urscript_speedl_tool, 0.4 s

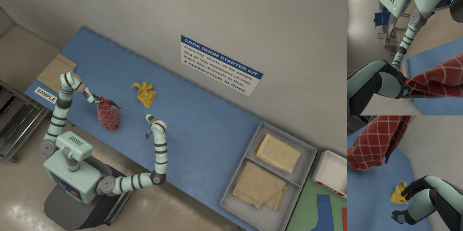R -186 1477 502, -10 99 11, -48 -15 86, 35, tips 13 16 104, 18 63 105, 3 64 105. L -442 1295 573, 56 79 25, -41 0 91, 0, tips 11 -36 104, 18 -40 105, 3 -37 105. Base. Camera 1707, -2 94 34, 100 2 0

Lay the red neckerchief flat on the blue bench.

speedl(in_tool([0.030, 0.048, 0.028, -0.08, 0.40, 0.40]), a=5) # right
rq_move(139) # right
set_thumb([0.000, -0.014, 0.002]) # right
set_index([0.000, 0.010, 0.002]) # right
set_middle([0.000, 0.003, 0.001]) # right
speedl(in_tool([0.000, 0.000, 0.000, 0.00, 0.00, 0.00]), a=5) # left
rq_move(255) # left
set_thumb([0.000, 0.000, 0.000]) # left
set_index([0.000, 0.000, 0.000]) # left
set_middle([0.000, 0.000, 0.000]) # left
set_base([0.000, 0.000, 0.000])
